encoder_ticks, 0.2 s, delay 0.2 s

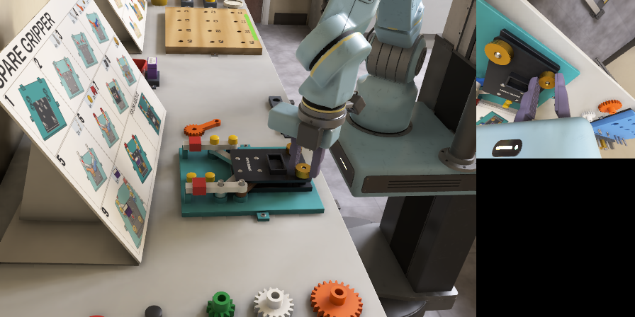R joints -51 30 4 98 -20 62 -11, 361 415 903, 0 -1 -100, -77 64 0, 25. Torso joints 416. Camera 582 1030 1337, -14 -82 -55, -99 12 7
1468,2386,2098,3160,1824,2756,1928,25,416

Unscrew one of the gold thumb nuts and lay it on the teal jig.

1576,2381,2241,3183,1741,2745,1437,15,416
